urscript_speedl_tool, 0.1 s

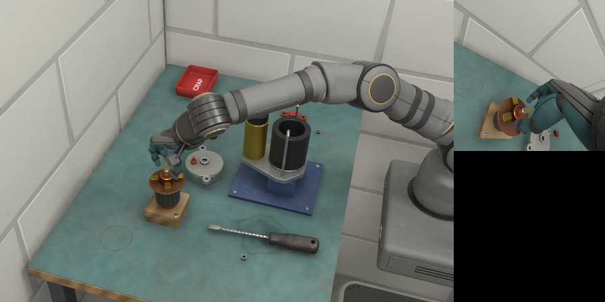R -90 769 823, 0 100 0, -71 0 70, 25, tips 13 13 105, 13 66 105, 5 37 62. Base. Camera 901, 3 66 75, 100 -4 0

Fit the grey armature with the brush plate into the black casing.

speedl(in_tool([0.000, -0.002, 0.042, 0.00, 0.00, -0.30]), a=5)
rq_move(175)
set_thumb([0.000, 0.000, 0.000])
set_index([0.000, 0.000, 0.000])
set_middle([0.000, 0.000, 0.000])
set_base([0.000, 0.000, 0.00])
